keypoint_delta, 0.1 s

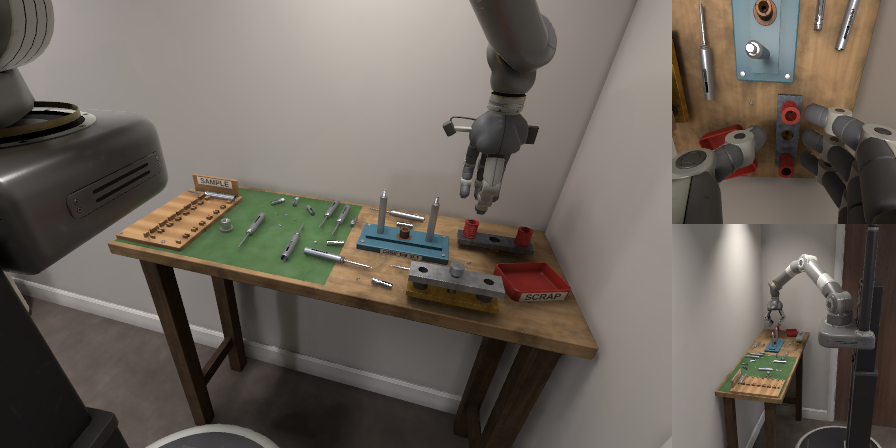R 312 301 637, 1 100 2, 27 -2 96, 40, tips 0 -32 175, 30 31 178, 0 31 178, -30 30 178. Base. Camera 1254, 1 51 86, 100 -2 0

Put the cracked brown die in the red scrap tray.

R455476502501500506498500497t500503500i500499500m500498500r500499500 B500500500
